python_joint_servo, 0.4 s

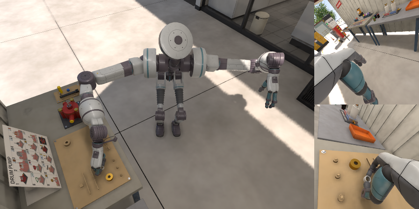R joints -47 114 80 91 65 -57 47, 866 -497 15, 4 -1 -100, 97 -23 4, 8, tips 24 37 133, 26 76 135, 9 54 80. L joints 8 78 71 118 88 -97 17, 508 568 259, 0 0 -100, -100 0 0, 119, tips 21 14 152, 30 -130 154, 6 -130 154. Torso joints 273. Base. Camera 1401 -153 1230, -66 1 -75, 2 100 0
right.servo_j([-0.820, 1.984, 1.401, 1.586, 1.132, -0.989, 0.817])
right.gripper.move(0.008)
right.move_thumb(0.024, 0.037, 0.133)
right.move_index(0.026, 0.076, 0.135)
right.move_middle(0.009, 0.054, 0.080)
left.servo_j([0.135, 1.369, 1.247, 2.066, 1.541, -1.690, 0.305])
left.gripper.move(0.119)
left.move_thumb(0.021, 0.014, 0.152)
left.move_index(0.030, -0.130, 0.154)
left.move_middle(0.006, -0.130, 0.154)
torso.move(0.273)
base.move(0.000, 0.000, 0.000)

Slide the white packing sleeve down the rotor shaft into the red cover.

right.servo_j([-0.739, 1.833, 1.388, 1.705, 1.174, -1.034, 0.750])
right.gripper.move(0.000)
right.move_thumb(0.024, 0.041, 0.132)
right.move_index(0.027, 0.072, 0.133)
right.move_middle(0.009, 0.056, 0.079)
left.servo_j([0.134, 1.369, 1.246, 2.065, 1.541, -1.689, 0.304])
